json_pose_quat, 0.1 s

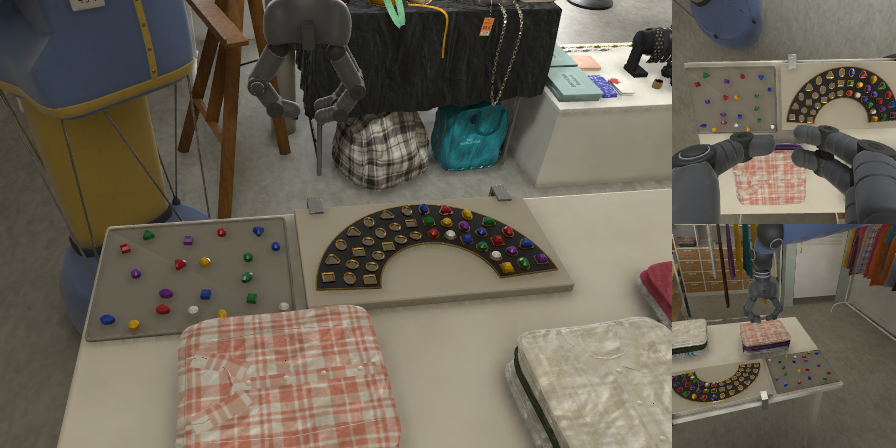R 808 -44 292, 1 -1 -100, 66 75 0, 19, tips 0 -21 158, 15 20 160, -15 20 160. Base. Camera 1338 -530 725, -52 54 -66, 70 71 3
{"arm": {"position": [0.808, -0.044, 0.292], "rotation": [0.004, 0.351, 0.936, -0.001], "gripper": 0.019, "thumb": [0.000, -0.021, 0.158], "index": [0.015, 0.020, 0.160], "middle": [-0.015, 0.020, 0.160]}, "base": [0.000, 0.000, 0.000]}

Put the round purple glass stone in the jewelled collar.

{"arm": {"position": [0.768, -0.078, 0.267], "rotation": [-0.001, 0.343, 0.939, -0.003]}}
